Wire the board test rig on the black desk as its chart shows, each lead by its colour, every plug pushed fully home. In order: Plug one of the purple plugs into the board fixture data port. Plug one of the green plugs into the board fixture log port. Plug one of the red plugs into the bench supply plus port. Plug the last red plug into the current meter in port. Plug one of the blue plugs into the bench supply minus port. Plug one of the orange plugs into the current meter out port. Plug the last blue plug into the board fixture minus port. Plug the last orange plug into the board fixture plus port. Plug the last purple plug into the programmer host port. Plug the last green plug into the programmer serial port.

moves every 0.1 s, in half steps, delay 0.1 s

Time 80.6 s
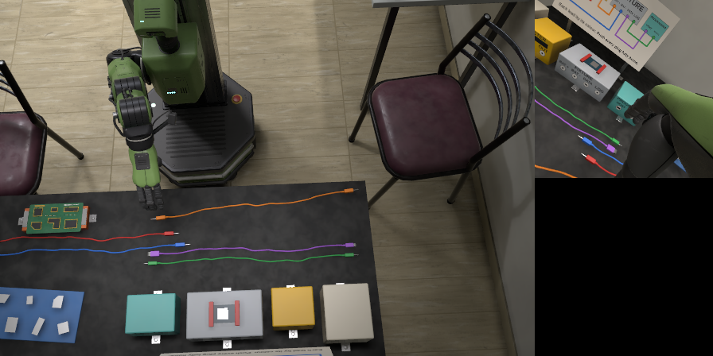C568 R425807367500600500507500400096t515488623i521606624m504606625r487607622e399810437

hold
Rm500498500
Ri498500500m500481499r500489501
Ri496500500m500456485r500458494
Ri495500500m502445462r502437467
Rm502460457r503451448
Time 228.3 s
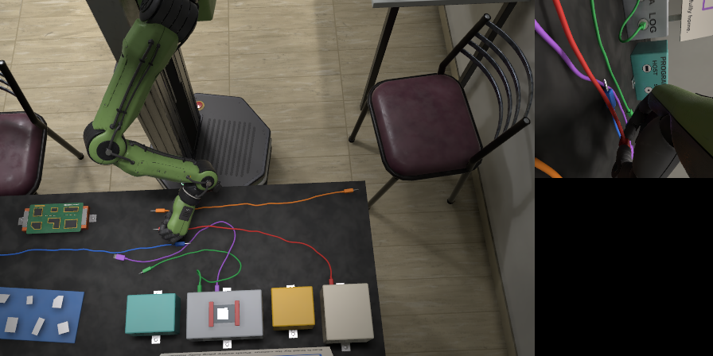C568 R420858352426567494505496400000t518536606i519558608m507544572r490541564e398777383

R578458488510464500500t501509496i502491496m500500497r500500497
R585466487510462497500m500500497r500500497
R589472487510462497500t501509495m500500497r500500497
R591476485510462497500m500500497r500501497
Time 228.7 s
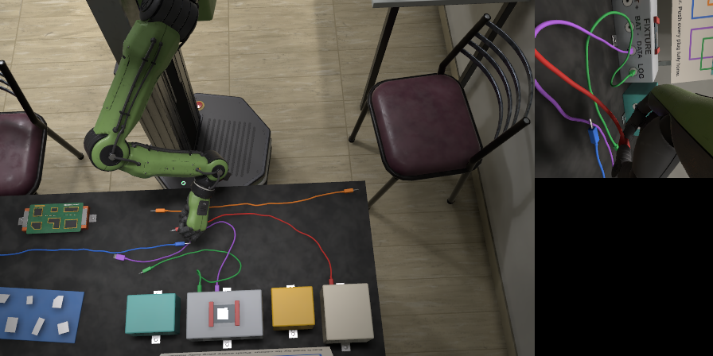C568 R438848349431569478532502405000t518536606i520557608m507544568r490540560e404770375

R593480484510462497500i500492495m500500497
R591484483509462496500
R590488484509462496500m500501497r500501498
R590490484508460497500
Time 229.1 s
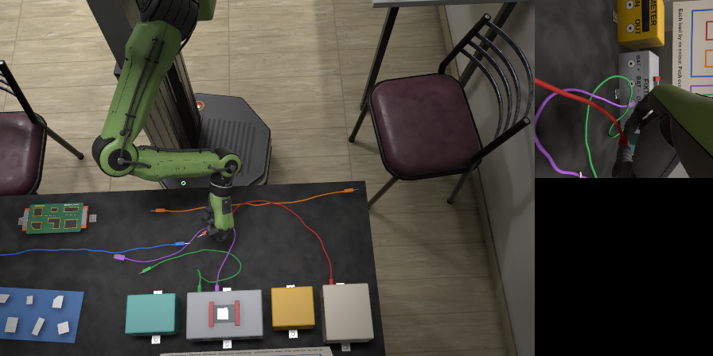C568 R455845346438572467554508416000t517536606i519557608m507544565r490541557e409769372

R589492482508460497500t502511494i502490493r500501499
R587492481506460495500t502510495i502491494r500501500
R585494480505462496500t502512494i502489493
R585496480503462498500t502513493i502487492
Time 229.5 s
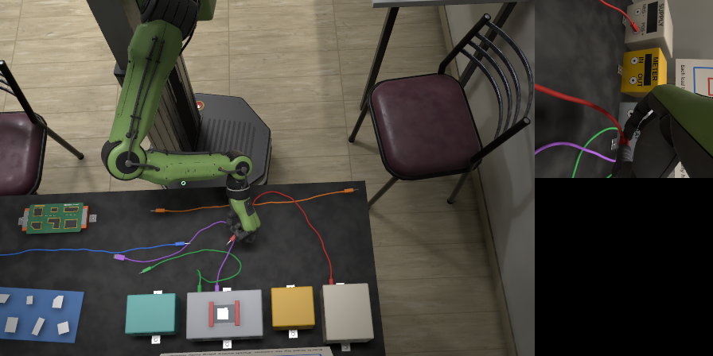C568 R474843341451575455575510435000t518536606i520557608m507545563r490543556e414769370

R583498479502460496500t502515491i501485490
R581498478500460497500t502517489i502484489
R578500478498460497500t502519487i504482487
R577502476496460498500
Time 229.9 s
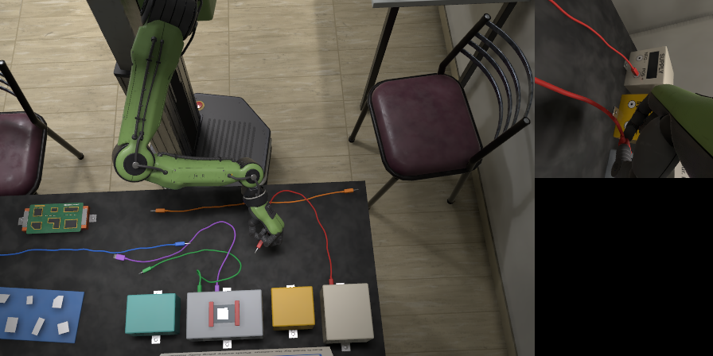C568 R494843336468576443592510462000t518536606i519557608m507545563r490543556e420775371

R573502471493460498500t503519488
R568506470490462497500
R561508468489462498500
R552510467488464497500
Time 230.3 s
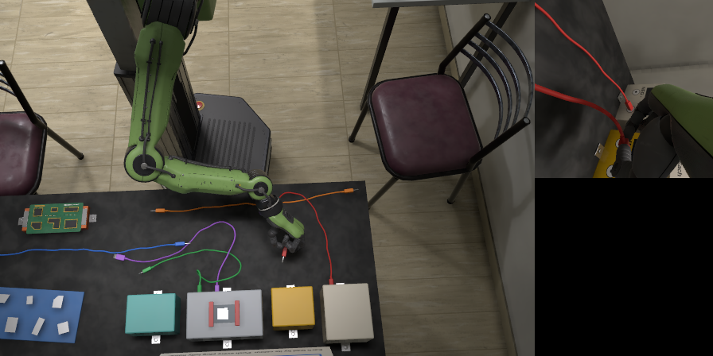C568 R508844331484573434599508485000t518536606i519557608m507545563r490543556e423779372

R535510467490474497500
R520510470493486498500
R510506480t502518489i503483489
Rt501513492i502487492m500501499r500501499
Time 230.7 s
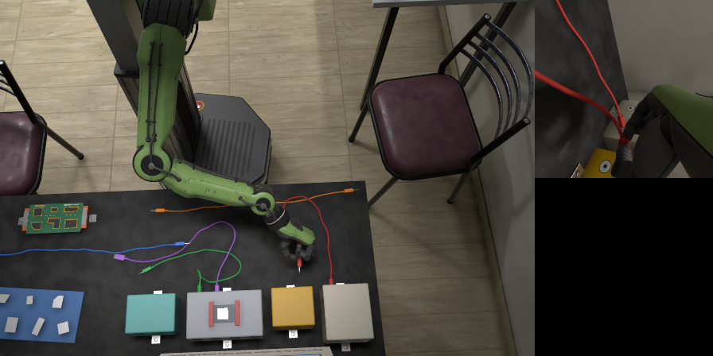C568 R517846324498568427600506503000t518536606i519557608m507545563r490543556e428783374

R502500499500500500500t501509495i501491495
hold
hold
Ri502492495m500499501r500499500
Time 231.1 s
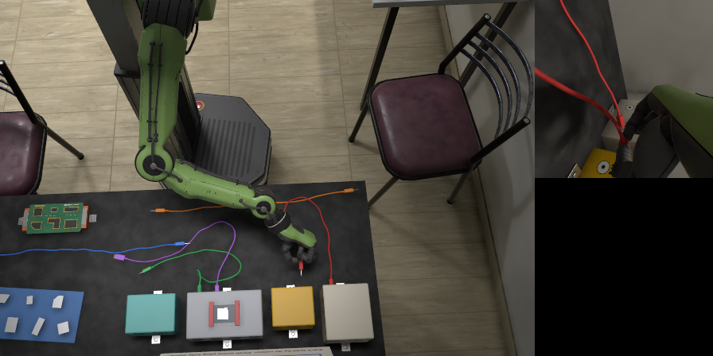C568 R517846323499568427600506504001t518536606i518557608m507546562r490544555e428783375

hold
hold
R498510501
R497526500502498499500
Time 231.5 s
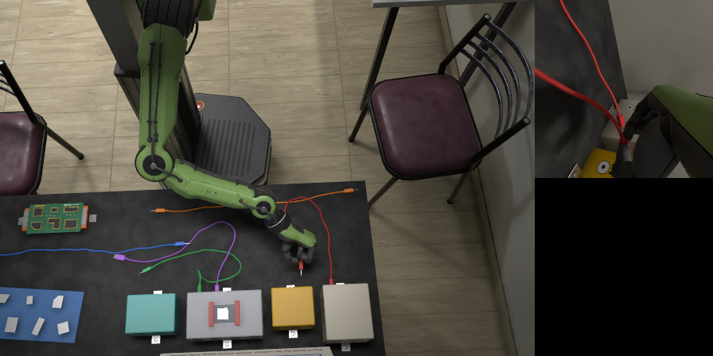C568 R517846323499568427600506504000t518536606i519558608m507545563r490543555e428783375

R498538497503496498500
R499544496504494495500
R499540488505492489500
R497534480503492488500
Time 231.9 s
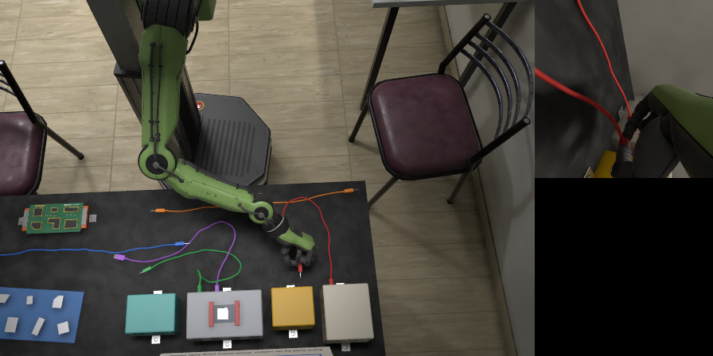C568 R517853323502569428600504506000t518536606i519558608m507545563r490543555e430787378

R498520474502494489500
R499508476500498493500
R501500484
hold
